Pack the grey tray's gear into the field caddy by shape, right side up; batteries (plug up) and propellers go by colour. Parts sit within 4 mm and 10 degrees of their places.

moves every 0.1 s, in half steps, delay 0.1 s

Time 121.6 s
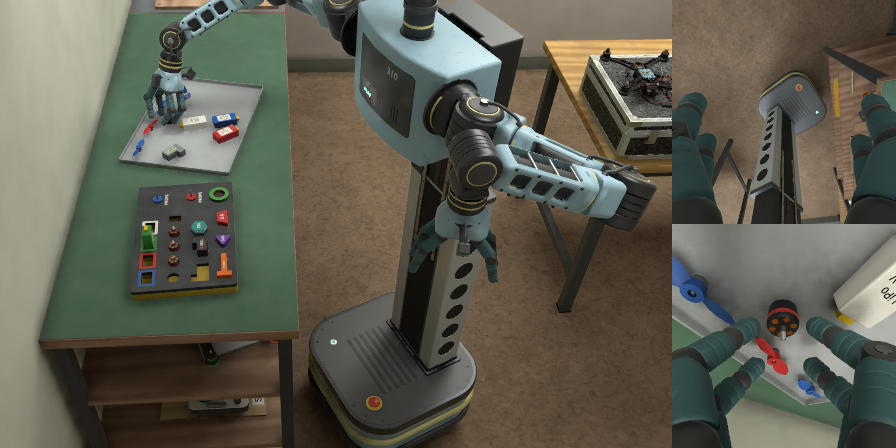C544 R392785651479594473578500437033t519475631i519524631m481524631r481476631e470694669 L556712452500600500401500515112t519566631i519434631m481434631r481566631e623689469

Rt500511500i500488500r500512500
Rt500509500i500495500m500495500r500505500
Rt500501500i500498499m500498500r500502500
R502498499t500503498i500492497m500496498r500504498
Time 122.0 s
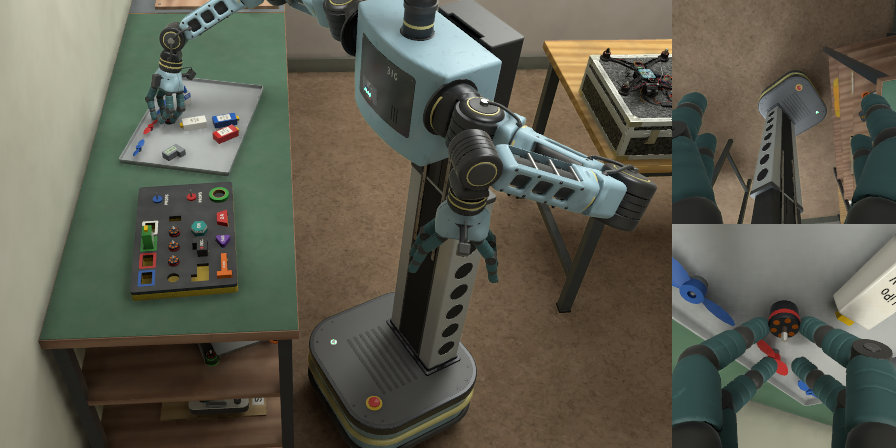C544 R392785651479594474578500437020t519483632i519519632m481514631r481486631e469694668 L556712452500600500401500515112t519566631i519434631m481434631r481566631e623689469

R502482499t500504498i500489496m500495498r500506498
R501462492t500506498m500494498r500506498
R507438468
R512422438498502501500
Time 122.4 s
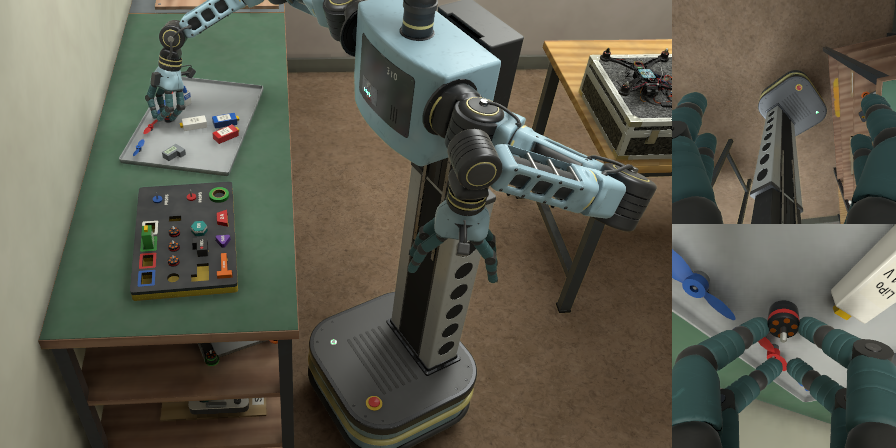C544 R392783650479594474578500437020t519482631i519518632m481509629r481492629e470694669 L555712452500600500401500515112t519566631i519434631m481434631r481566631e623689469

R521420400498504501500
R525428368498506501500
R528446344500506500500
R530464333500508500500
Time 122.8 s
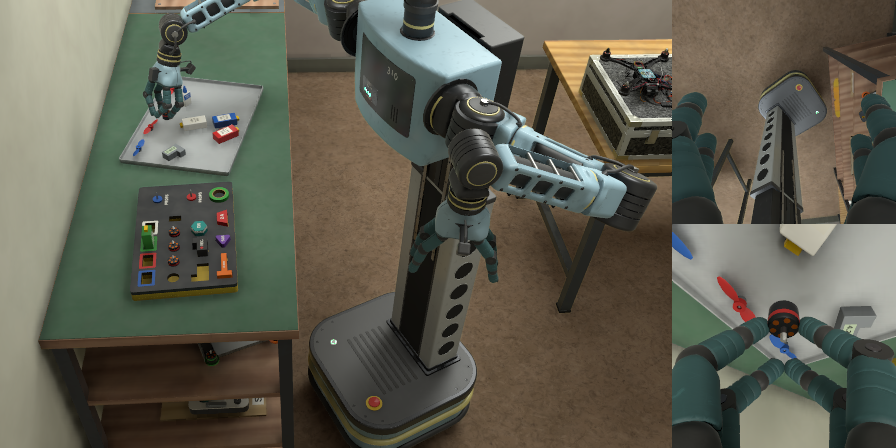C544 R395772636478594474576500436020t519482631i519518632m481508629r481492629e474691672 L556712452500600500401500515112t519566631i519434631m481434631r481566631e623689469

R529480326500508500500
R531490325498508501500
R533494323498508501500
R533496323498508501500e432506438
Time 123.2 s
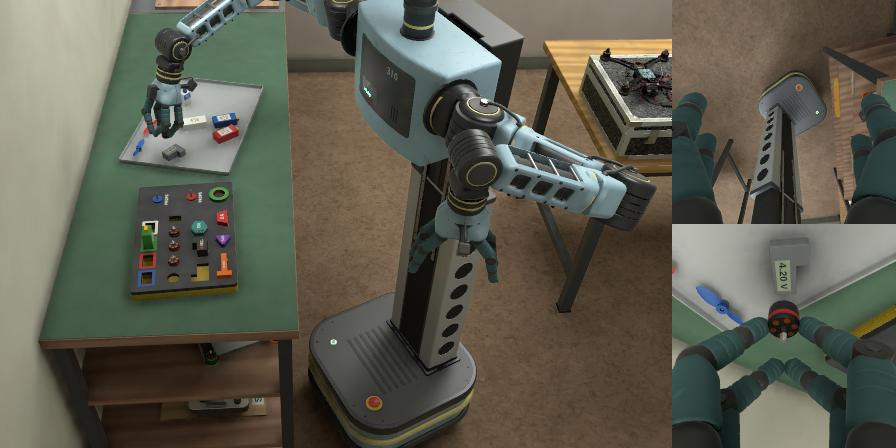C544 R399768610477594475574501433020t519482631i519518632m481508629r481492629e470692669 L555712452500600500401500515112t519566631i519434631m481434631r481566631e623689469

R534498322497508500500e426506422
R533498323497508500500e424510409
R533498323500508500500e426514398
R534498325500508500500e430516386
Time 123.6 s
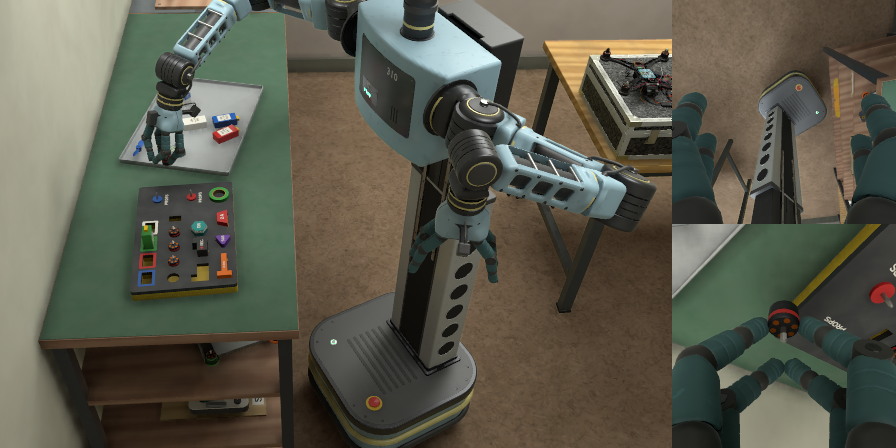C544 R404768583476594476571500429020t519482631i519518632m481508629r481492629e460693659 L555712452500600500401500515112t519566631i519434631m481434631r481566631e623689469

R534498322498508501500e435512375
R533496323498508501500
R533498323498508501500
R533496323498508501500
